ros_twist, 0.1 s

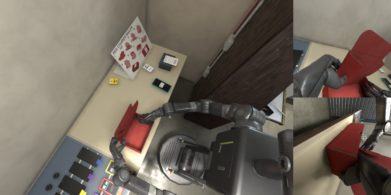R 530 -89 902, 83 -7 -56, 4 100 -6, 4, tips 13 38 123, 24 57 125, 5 56 124, -11 56 121, -27 56 110. L 573 102 993, -1 -88 -47, -100 1 0, 13, tips 15 -36 123, 21 -62 124, 4 -66 125, -12 -62 122, -28 -64 109. Base. Camera 411 135 1873, 14 -36 -92, -91 -40 2

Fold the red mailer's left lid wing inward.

right_twist: {linear: {x: 0.000, y: 0.000, z: 0.000}, angular: {x: 0.00, y: 0.00, z: 0.00}}
right_gripper: {position: 0.000}
right_thumb: {thumb_x: 0.000, thumb_y: 0.000, thumb_z: 0.000}
right_index: {index_x: 0.000, index_y: 0.000, index_z: 0.000}
right_middle: {middle_x: 0.000, middle_y: 0.000, middle_z: 0.000}
right_ring: {ring_x: 0.000, ring_y: 0.000, ring_z: 0.000}
right_little: {little_x: 0.000, little_y: 0.000, little_z: 0.000}
left_twist: {linear: {x: 0.000, y: 0.000, z: 0.000}, angular: {x: 0.00, y: 0.00, z: 0.00}}
left_gripper: {position: 0.000}
left_thumb: {thumb_x: 0.000, thumb_y: 0.000, thumb_z: 0.000}
left_index: {index_x: 0.000, index_y: 0.011, index_z: -0.001}
left_middle: {middle_x: 0.000, middle_y: 0.000, middle_z: 0.000}
left_ring: {ring_x: 0.000, ring_y: 0.000, ring_z: 0.000}
left_little: {little_x: 0.000, little_y: 0.000, little_z: 0.000}
cmd_vel: {linear: {x: 0.000, y: 0.000}, angular: {z: 0.00}}
